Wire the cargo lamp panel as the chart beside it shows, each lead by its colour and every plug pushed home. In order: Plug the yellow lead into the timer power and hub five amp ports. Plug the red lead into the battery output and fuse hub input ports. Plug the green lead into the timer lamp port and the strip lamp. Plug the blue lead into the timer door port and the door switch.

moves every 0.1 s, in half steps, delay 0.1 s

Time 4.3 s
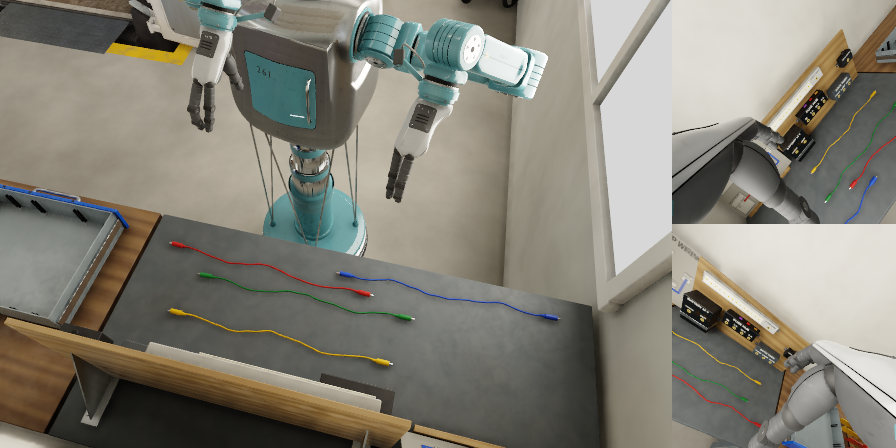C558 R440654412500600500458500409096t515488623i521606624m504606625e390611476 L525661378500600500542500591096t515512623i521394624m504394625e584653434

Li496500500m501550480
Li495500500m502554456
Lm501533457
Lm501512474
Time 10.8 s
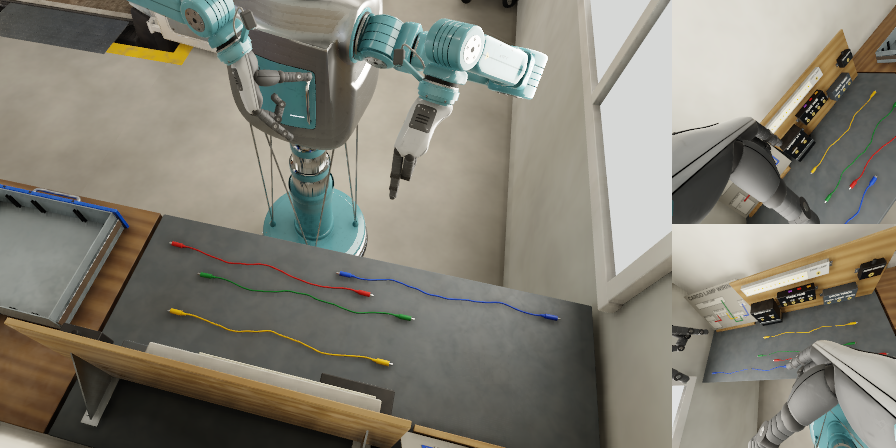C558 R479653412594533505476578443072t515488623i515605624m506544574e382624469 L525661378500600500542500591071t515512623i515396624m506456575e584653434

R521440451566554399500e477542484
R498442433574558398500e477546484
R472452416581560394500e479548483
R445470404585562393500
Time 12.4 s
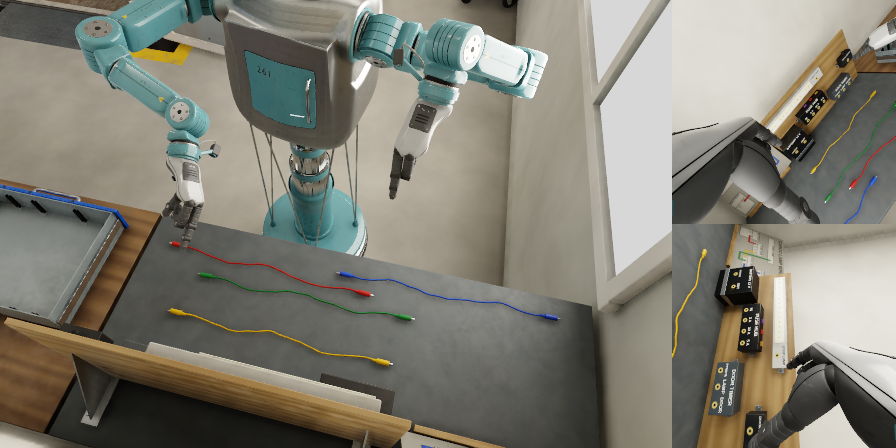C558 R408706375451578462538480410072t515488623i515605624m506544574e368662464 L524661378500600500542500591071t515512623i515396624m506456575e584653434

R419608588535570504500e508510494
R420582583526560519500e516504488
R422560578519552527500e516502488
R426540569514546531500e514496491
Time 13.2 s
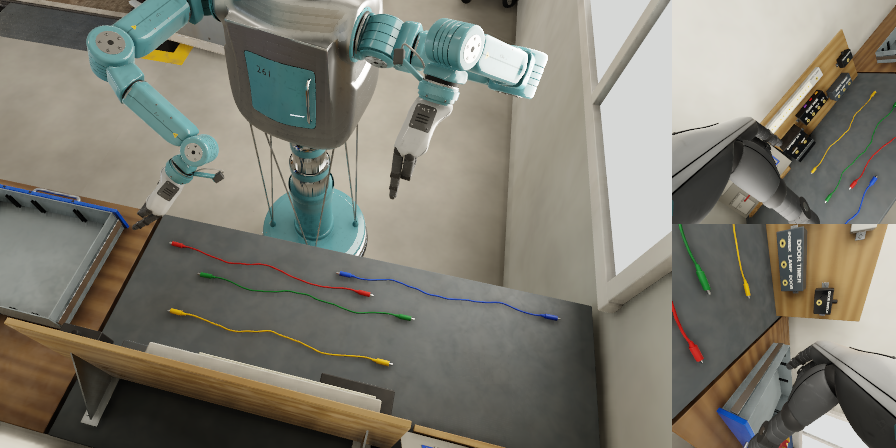C558 R377732409430566529464503407072t515488623i515605624m506544574e371664461 L525661378500600500542500591071t515512623i515396624m506456575e584653434

R480500518501512513500e505498497
R489498510
hold
R500500500
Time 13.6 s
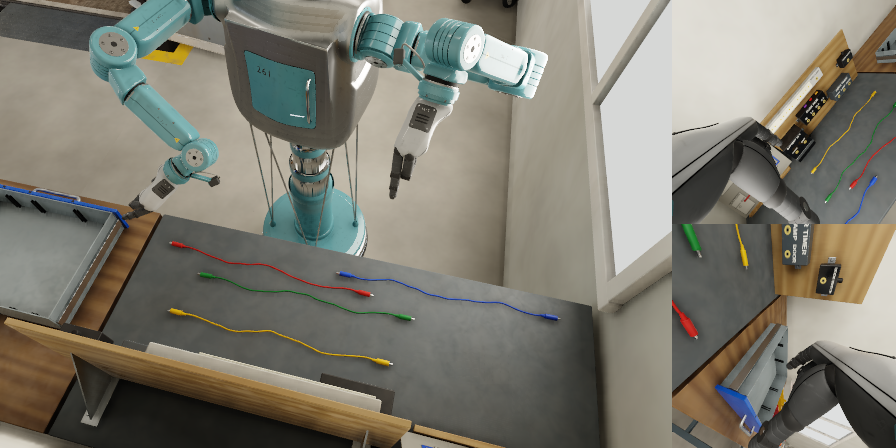C558 R373732413428560535457501410072t515488623i515605624m506544574e372664461 L525661378500600500542500591071t515512623i515396624m506456575e584653434

hold
hold
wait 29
R500504500t500502501i500494502 L492518497497500495500t500499501i500503501
R500506500t500507502i500487502 L481538493495500489500t500493501i500508501
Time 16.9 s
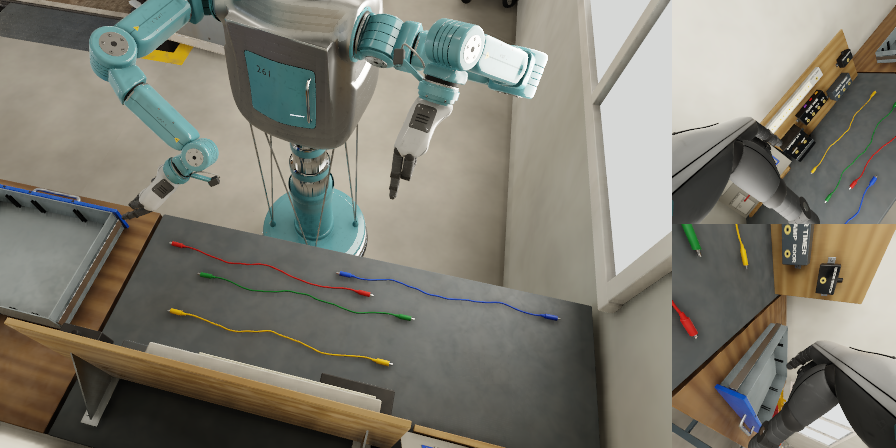C558 R373732413428560535457501409071t515488623i515604624m506544574e372664461 L524662378501600499542500591071t515512623i515397625m506456575e584653434

R500508500t500512501i500484501 L473556488492500484500t500489502i500513501
R500510500t500512501i500488500 L466566485491500480500t500487501
R502510499t500509500i500491500 L461578483489500476500t500490500
R502510499i500489500 L457586483488500475500i500506499
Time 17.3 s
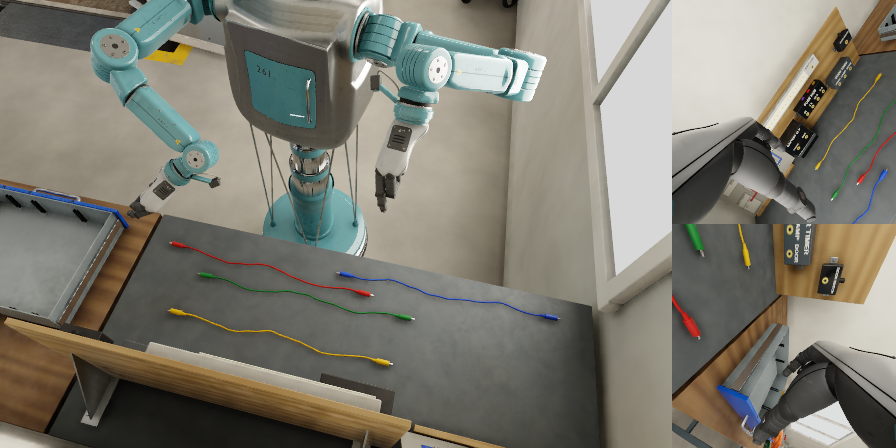C558 R373734413428560535457501410048t515502626i515587626m506544574e372665460 L518675375516598493541500591050t515498626i515410626m506456575e582653431

R500510500t500505499i500489500 L455590483488502475500t500495499i500510500
R500510500t500508499i500489499 L455592483488502475500t500491500i500510500
R500510500t500510500i500493500 L456592481488500475500t500488500i500511500
R502512499t500510500i500495500 L456592481487500473500t500490500i500512500
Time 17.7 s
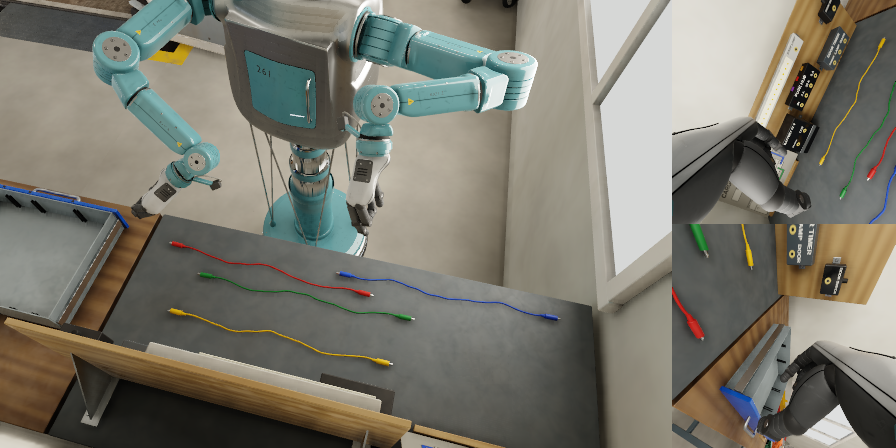C558 R373736413428560535457501410034t515510624i515574625m506544574e373667460 L509695371534593485542500591035t515489625i516422626m506456575e573649422

R502514499t500511500i500496500 L456592481487502473500t500490500i500506500e421484439
R500512500t500510500i500496500 L456592481487502473500t500491500i500505500e410494438
R500510500t500502499i500496499 L456590481488500475500t500499500i500506499e408522439
R500510500t501515496i502481495m500500498 L457592483488500475500t501486497i502520495m501500498
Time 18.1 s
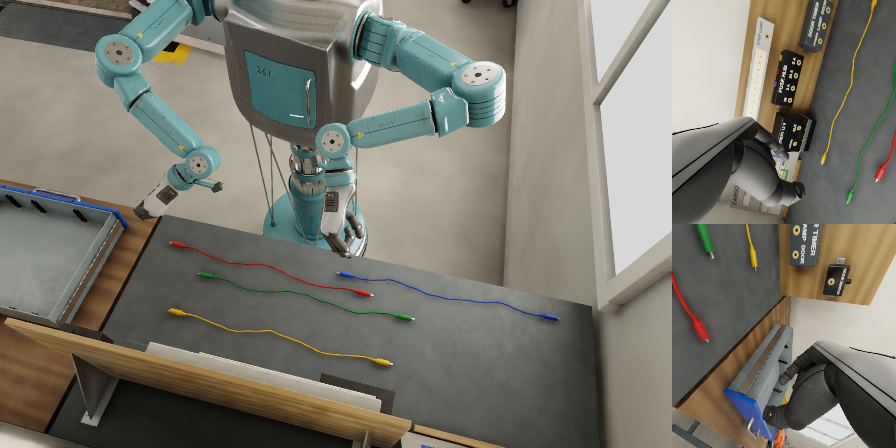C558 R373739413428560535457501409021t515521624i516569625m506544574e373668460 L500714366552582477542499591021t515479625i516431626m506456574e555649408

R502510499t500503500i500499500m501500500 L457592483488502475500t500497500i499501500m501500500
R500510500t501511498i501493498m500500499 L457590483487502473500t501488498i501507498m500500499
R500510500t502522493i503483493m500500497 L459584484489500476500t499503501i498490502m500500501
R500510500t499497501i499507501m500500501 L465576485490500478500i499493501
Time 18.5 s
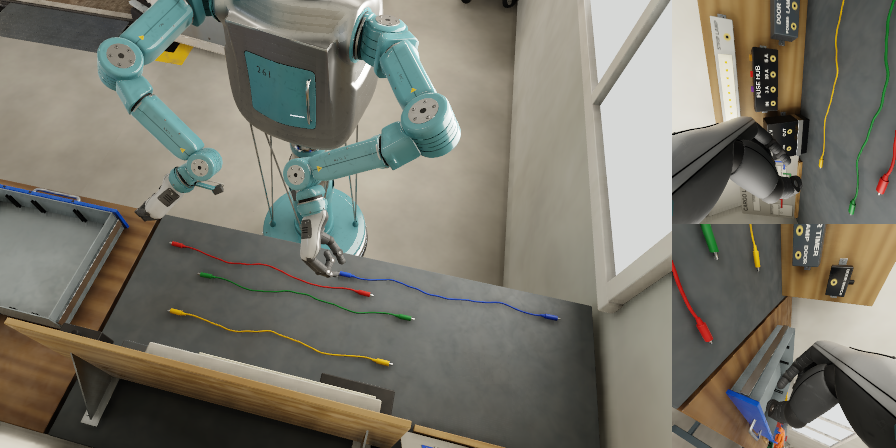C558 R373741412428560535458501409000t516535621i518555622m506544572e374670460 L492732362566569470542498591008t516470623i516439624m506456574e533659400

R502508499m500500502 L472562487492502482500t499505501
R500506500m500500502 L478546490494502487500e457548498
R500504500m500500501 L489526494
L497510499497500499500
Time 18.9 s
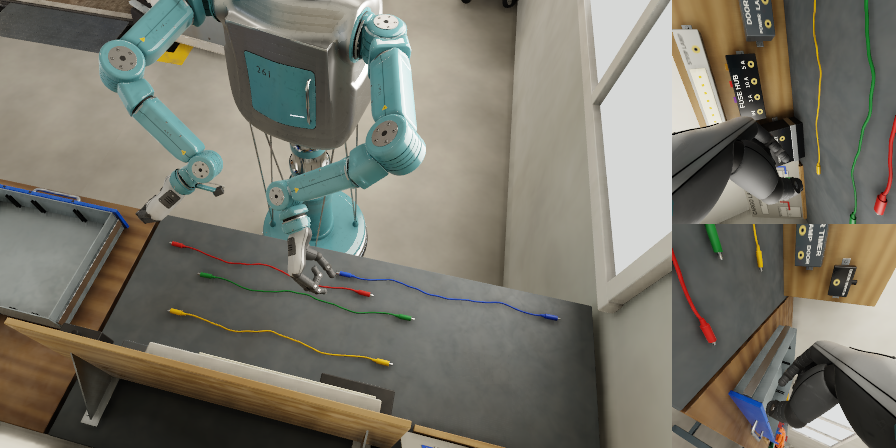C558 R373742412428560535457501410016t515525624i515569625m506544574e374671459 L487742360573560467542498591017t515475624i515431625m507456574e522669399

hold
hold
hold
B504502503
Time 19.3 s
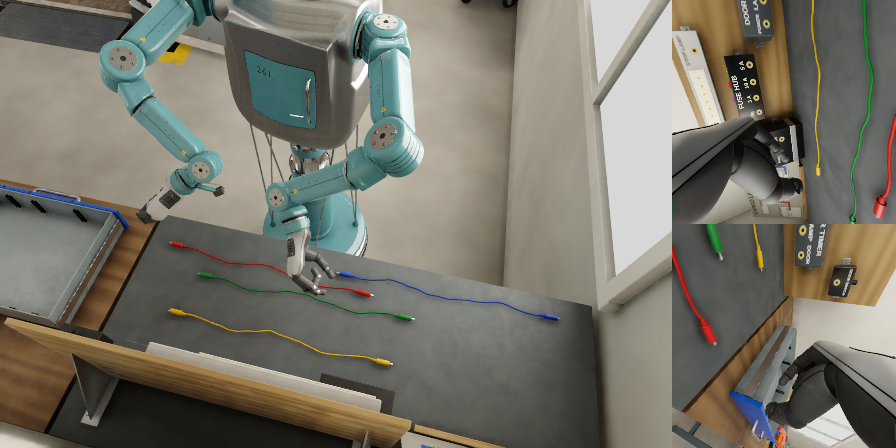C558 R374742412428560535457501409017t515525624i515569625m506544574e374671459 L487742360573560467542499591017t515475624i515431625m507456574e522669399

B514507511
B527513521
R501502493503500501500 B539520530
L501504493 B546524536
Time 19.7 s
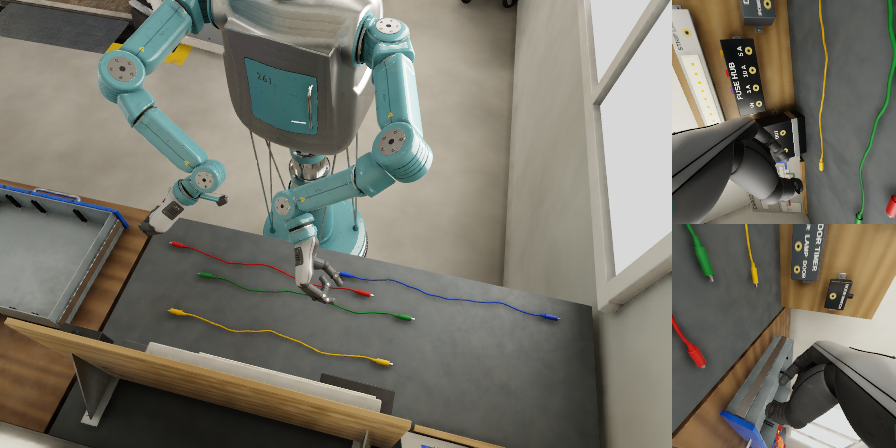C558 R380742395426560530463501407017t515525624i515569625m506544574e378671442 L496742350574560471537499593017t515475624i515431625m507456574e529669390

B548526539
B545524537
B538520530
B527514521
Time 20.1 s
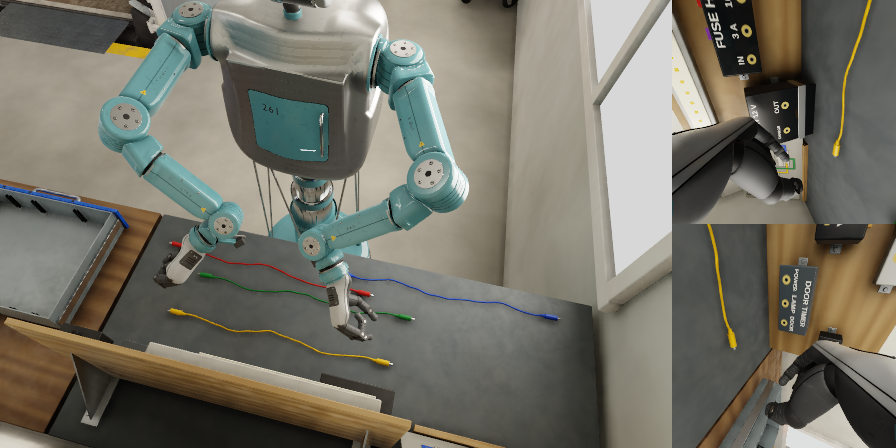C558 R395742362423560523473502404017t515525624i515569625m506544574e388671409 L516743330577560480526499596017t515475624i515431625m507456574e544669375

B513506510
hold
hold
hold
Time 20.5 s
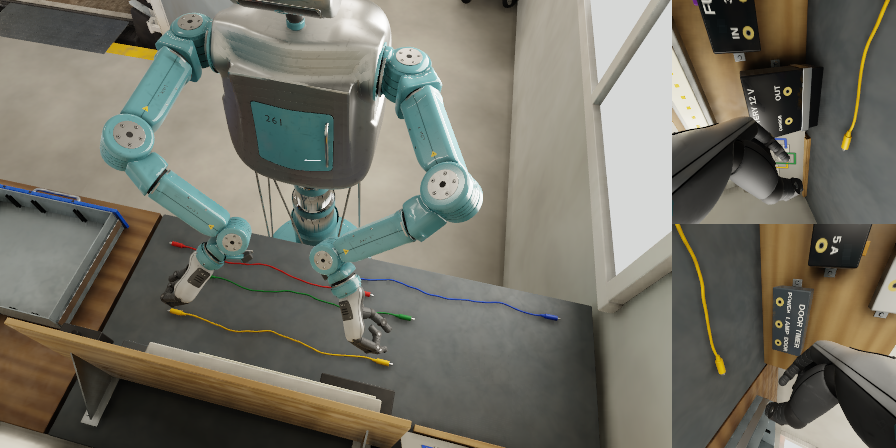C558 R397742358423560521475502403017t515525624i515569625m506544574e390671404 L519742328578560481525499597017t515475624i515431625m507456574e546669372

hold
hold
hold
R500516498 L500516498
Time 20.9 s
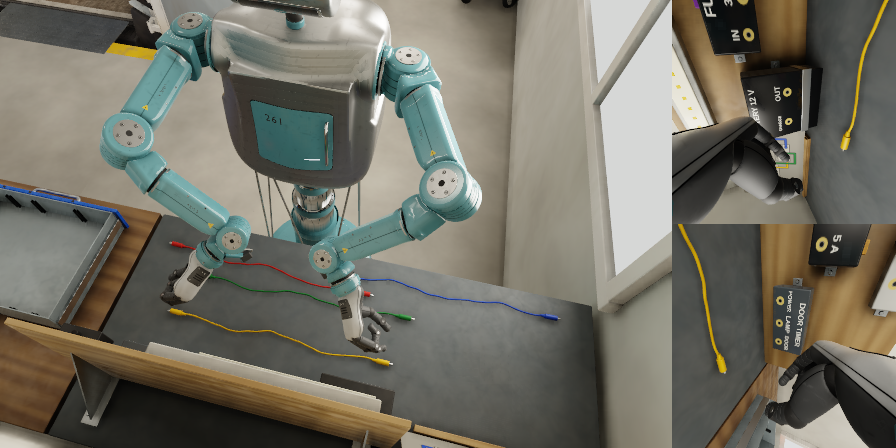C558 R397742358423560521475502403017t515525624i515569625m506544574e390671404 L519742328577560481525499597017t515475624i515431625m507456574e546669372

R498536492 L500536492
R499552488500498500500e507548504 L500552490
R499558488e510556506 L499558488500502500500
R498560490e511558510 L498558490e491552506
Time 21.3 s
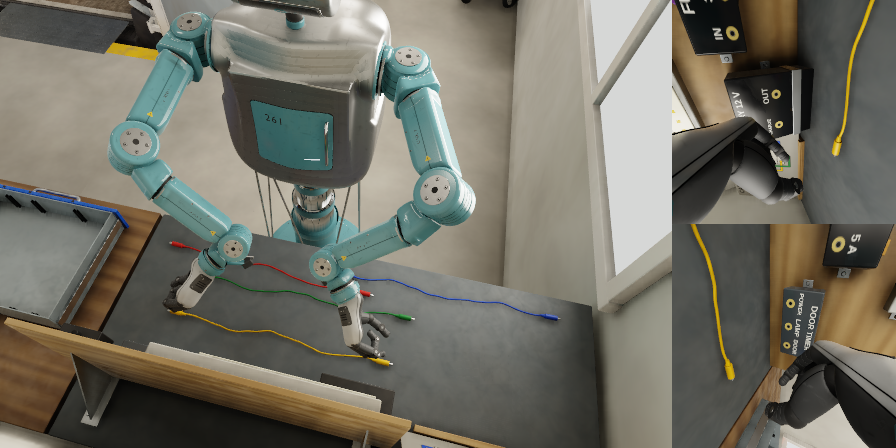C558 R397752356423560521476502403017t515525624i515569625m506544574e392680405 L519752326578560481525499597017t515475624i515431625m507456574e543675372

R498556490e511554510 L500556490500502500500
R498548490498498500500e511542510 L502548491
R498538492 L500536492
R499520496 L499518496
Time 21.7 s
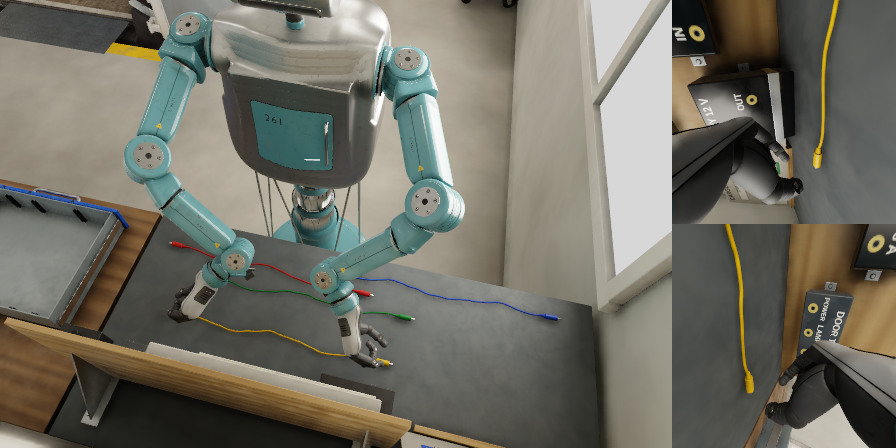C558 R397762354422560520476501403017t515525624i515569625m506544574e395689407 L519762324578560480526499597017t515475624i515431625m507456574e541684374

hold
hold
R500514500e500516506 L502516500500504500500
R498530500e505532511 L502530500
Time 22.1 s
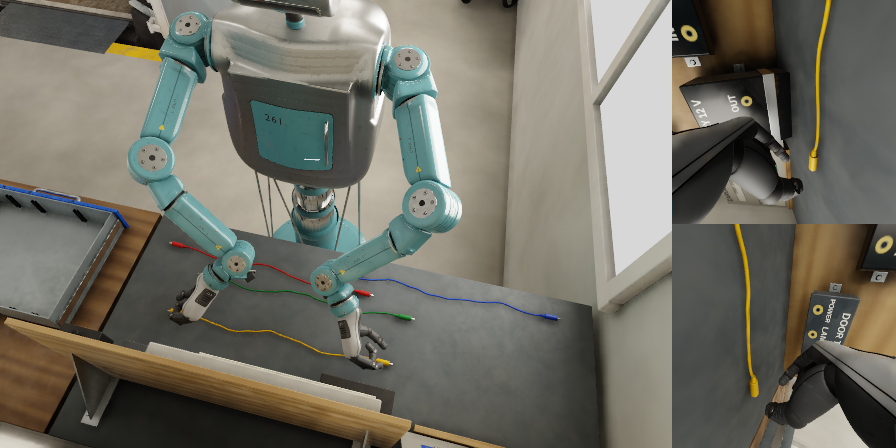C558 R397764354422560519476501403017t515525624i515569625m506544574e395691407 L519764324577560479527499596017t515475624i515431625m507456574e541685374

R498540500e511536512 L502538500500506500500e500530508
R500538498 L501536498500506500500e505536513
R502532500 L504534499500504500500
R502522500 L504524499500504500500
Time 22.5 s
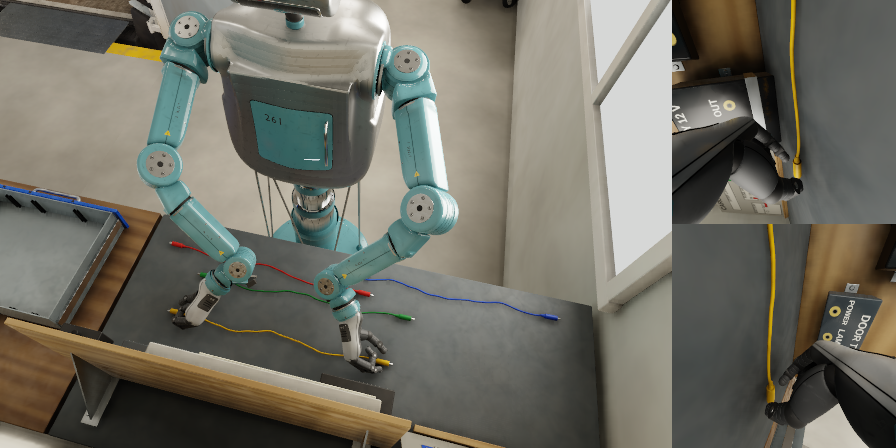C558 R397772354422560520476501403017t515525624i515569625m506544574e398697409 L520771323577560477530499596017t515475624i515431625m507456574e540691376

R500512500 L500514500
R498504500
Rt501502500
Rt501508499i501495500m500500498
Rt502513497i502489498m500500497 Lt501500500
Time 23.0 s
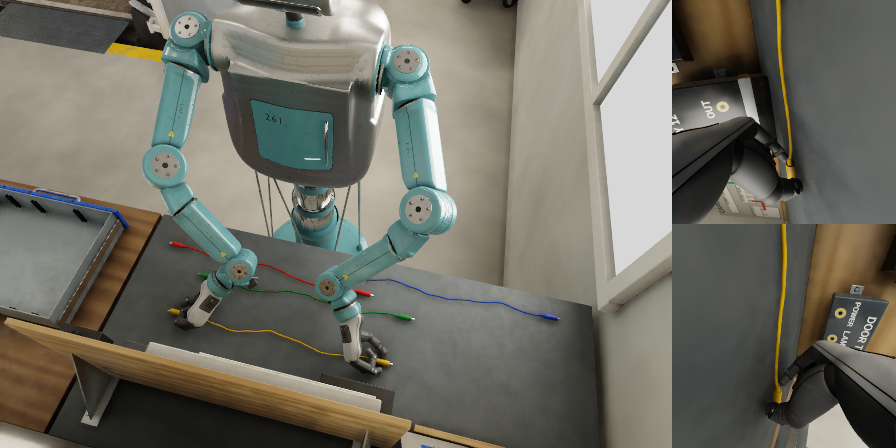C558 R397773354422560519477501403016t514525624i515569625m506544574e399698409 L519772323576560476531499595016t514475624i515432625m507456574e540692376

Rt502515496i502486497m500500497 Lt501494500i501504500
Rt501511497i502488497m500500497
Ri501492498m500500497 Li501505500
Rm500500497 Lt501495500i501505500
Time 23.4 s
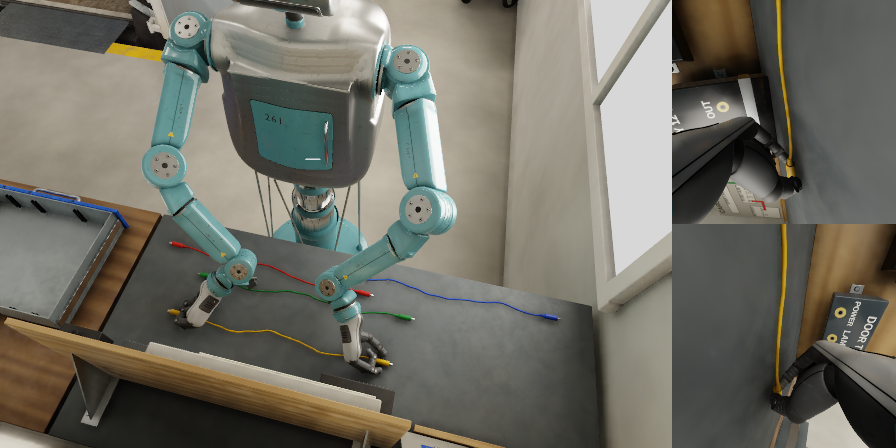C558 R396773354422560519477500403000t516537622i516560624m507544570e399698409 L519772323576560475531499595012t514471625i515433625m507456574e540692376

Rt500506499i501492498m500500497 Lt501495500i501506500
Ri501492498m500500497 Lt501495500i501507500
Rt501507498i502491497m500500497 Lt500495500i501508500
Rt501508498i502490497m500500497 Lt500495500i501509499
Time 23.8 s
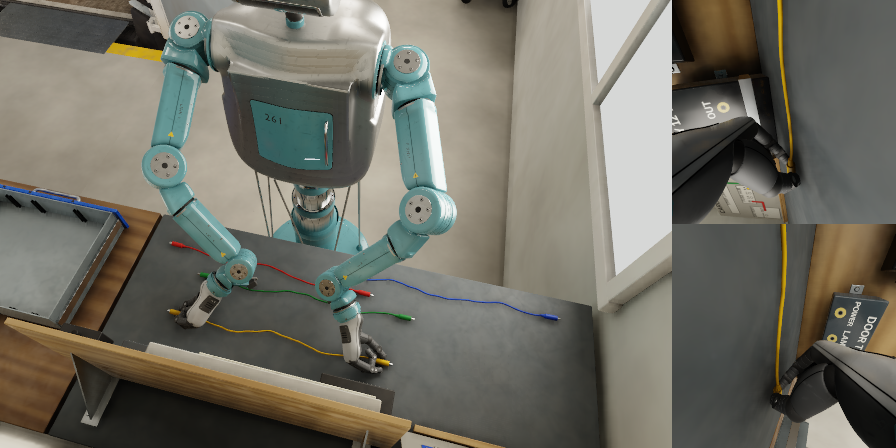C558 R396773354422560519477500403000t515538622i516560624m507544567e399698409 L519772323576560475531500595006t515466625i515435627m507456574e540692376

Rm500500497 Lt500495500i501511499
Rm500501498 Lt500495500i501512499
Rt501508497 Lt500499499i501509498
Rt501509497i501489497 Lt501493497i502512496m500500499
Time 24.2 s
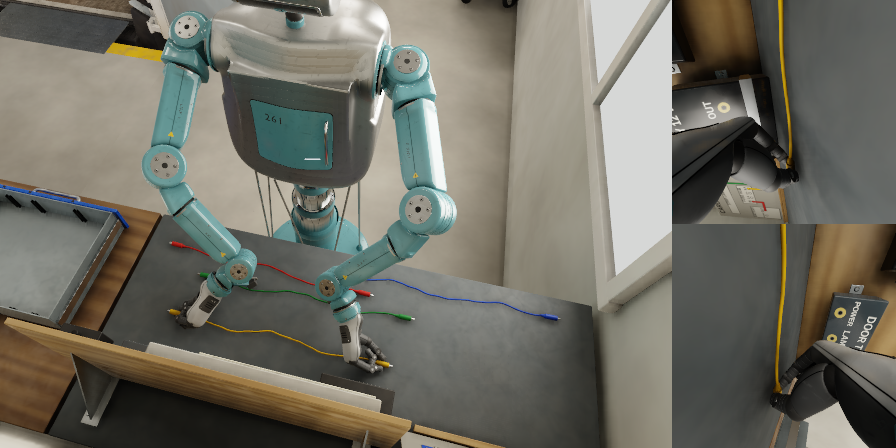C558 R396773354422560519476500403000t515538623i516560624m507544563e399698409 L519772323576560475531500595000t515463625i515439628m507456574e540692376

Lt502486495i503515494m500500497
Lt503481493i503516493
Lm500500497
Lt502482494i503520493m500500497
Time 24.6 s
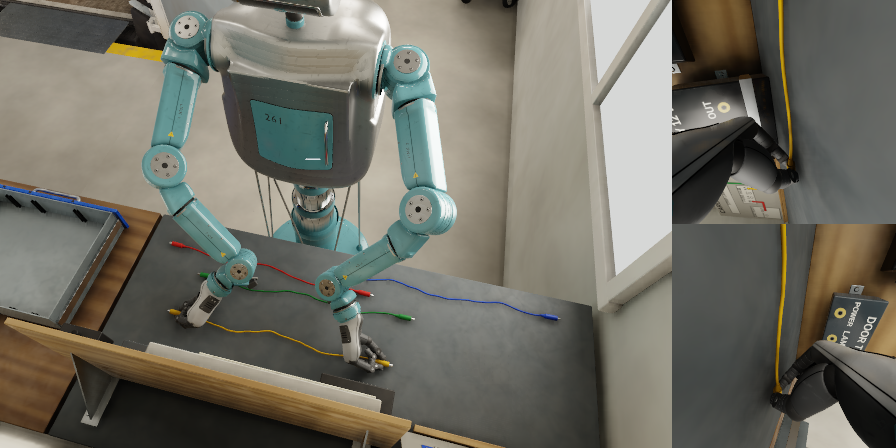C558 R397773354422560519477500403000t515538623i516560625m507545563e399698409 L519772323576560475531500595000t515462624i515441627m507456572e540692376

Lt502484495m500500497
Lm500500497
hold
R498500500 L505504503m500500497
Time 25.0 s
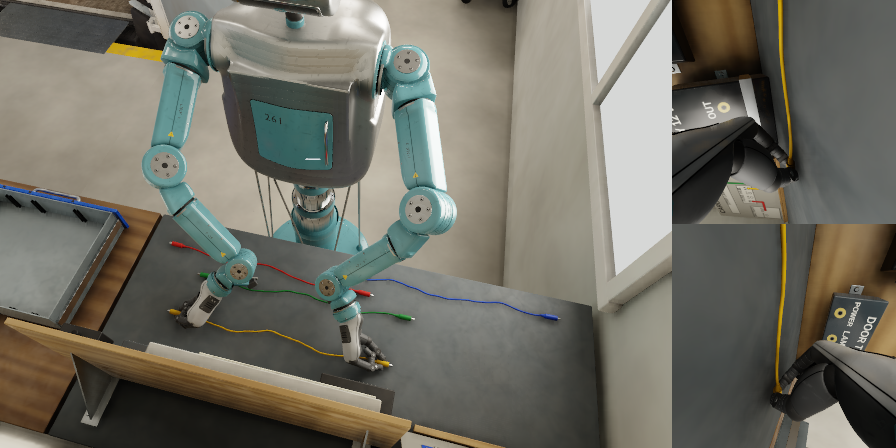C558 R397773354422560519477500403000t515538623i516560625m507545563e399698409 L519772323576560475531500595000t515462625i515441627m507456568e540692376

R498482500 L505488503
R500460500 L502466501
R502436500500496500500t501505499i501493498 L498440499t501485495i503517494m500500497
R504424501500492500500t501502500i501497499 L492430502502504500500t501490497i502512496
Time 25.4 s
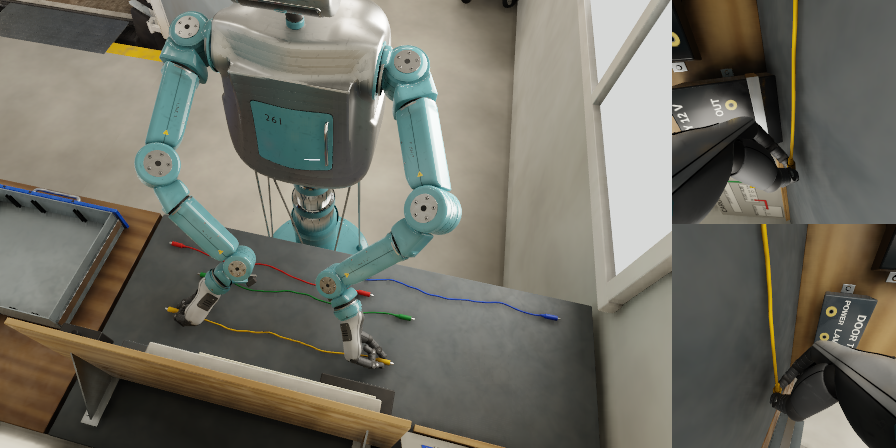C558 R397765354422560518478501403000t516537623i516560625m507545563e394693408 L519766323576560476531499595000t515462625i515441627m507456565e543688375

R508422498502482500500t501503500i501496499e459442492 L476426502502516500500t501491498i502511497m500499498e518448489
R514430497502472500500t501506498i501495498e460440496 L461430501503526497500t501490497m500499500e510448489
R517442496502466501500t500504499i500496499 L451442504503530495500m500500501e504456493
R518454498500464502500i500497499 L450452504503532495500e500464494
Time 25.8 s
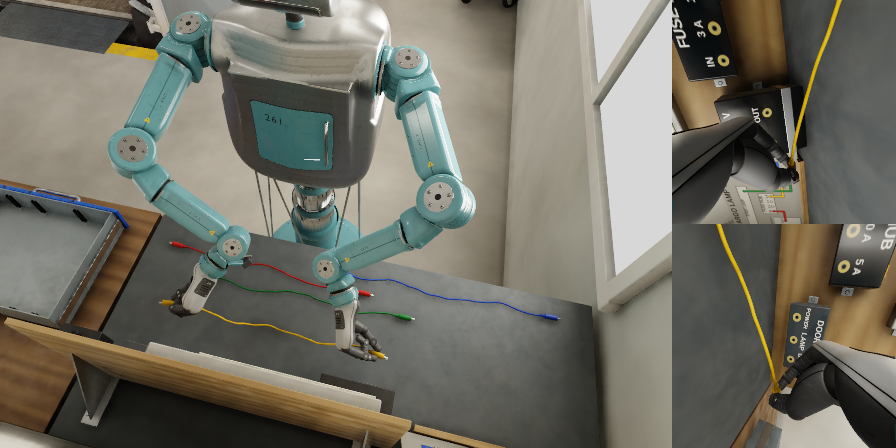C558 R399750353420560504496502400000t516537623i516560625m507545563e386681408 L512751323572559465546496589000t515463625i516441627m507455564e546678373

R517466496500464500500 L447462503503532495500
R516474496502464500500i501496499m500500501 L449470501505534497500
R516480496502464501500 L447476503505534497500
R516486498500466502500 L450482504503532497500
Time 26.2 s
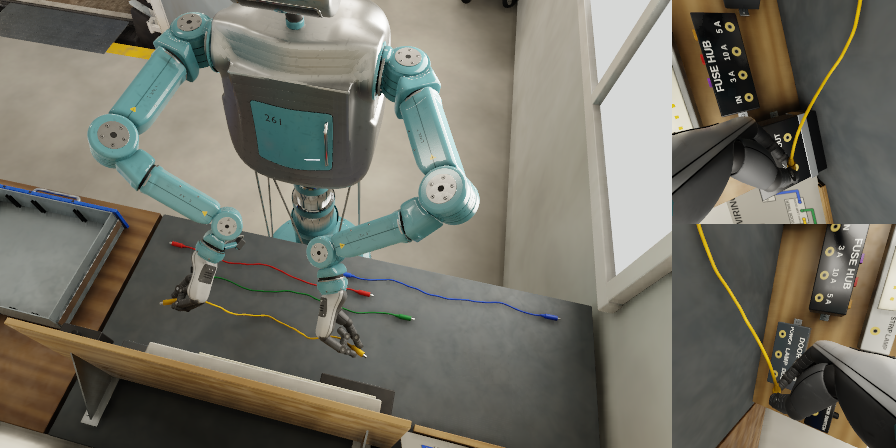C558 R403744351421560483523502403001t516537624i516560625m507545564e379675409 L501744323564558450566492575000t515463625i516441627m507456564e546672372

R516490496500466500500 L449488502503532497500
R516494496502464500500e476476512 L449494501503534495500e489482497
R516496496502464500500e478476512 L449496501503534495500e487482497
R516498496500464500500 L449498502503534497500e487484497
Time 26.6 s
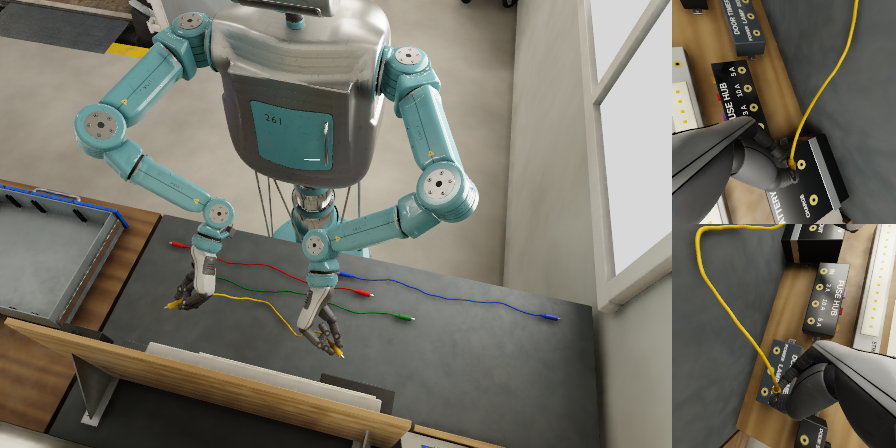C558 R407742350428560464547503412001t516537624i516560625m507545564e374670412 L489742323552558437582488556000t515463625i516441627m507456564e544669372

R513502495500464500500e470498520 L449500502505534497500e491490498
R515504494502464501500e467508525 L449500501505534497500e491492498
R514504497502464500500e469508524 L449500501503534497500
R514504497500464500500e469508524 L451500502503534497500e494500500
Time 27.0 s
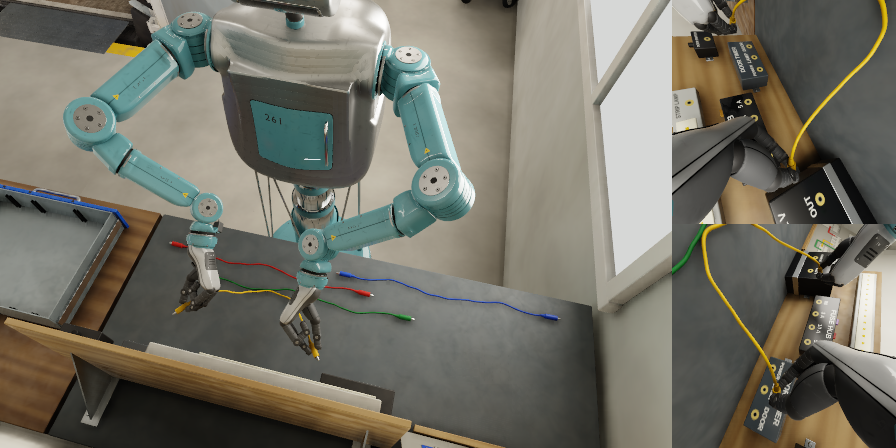C558 R410743348440560447569504427001t516537624i516560625m507545564e368670416 L478742323536558427593484534000t515463625i516441627m507456564e542667371

R513508495500464500500e471512526 L451500502503532497500e498508499
R513512495500464500500e477510522 L451498500505532497500e491502498
R513516495500464500500e482506517 L451498500505534497500
R513520495502464500500e487508514 L451496500503534497500
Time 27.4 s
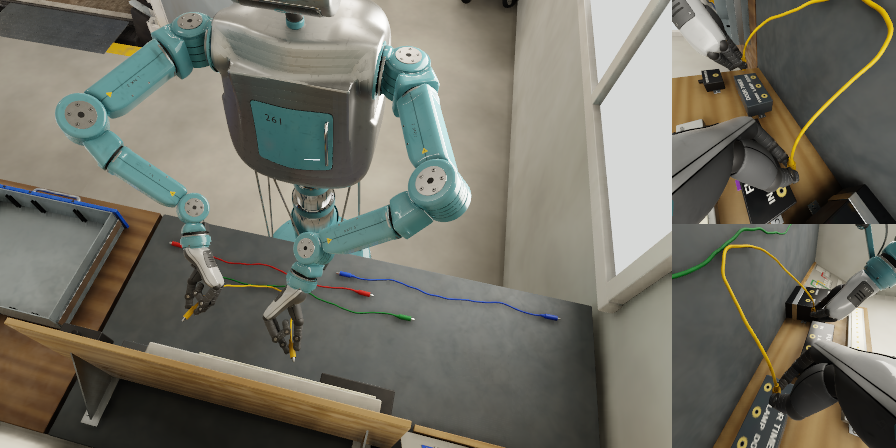C558 R414745346456559433585504448001t516537624i516560625m507545564e363672420 L467742323520560423598481510000t515463625i516441627m507456564e540666371

R513526493502464500500e490512511 L451496500503534497500
R512528489500466500500e496518507 L452496500503532497500
R508532482500470502500e501526504 L457498501503528497500
R501532473500476500500 L465496501503524497500
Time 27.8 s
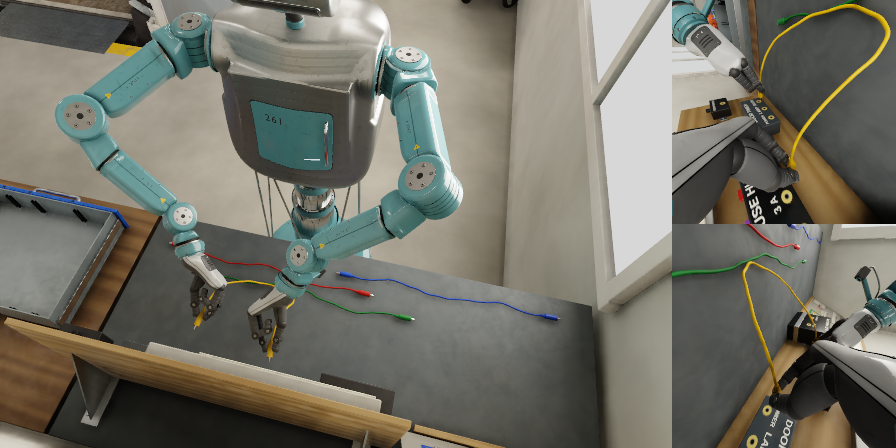C558 R417751343473560424595505470001t516537624i516560625m507545564e362676422 L456742323504561421597478487000t515463625i516441627m507456564e534663371

R496530466502486500500 L471496499501520498500
R494522467 L479498499502514500500
R497510478 L489498499
L496500501500502500500
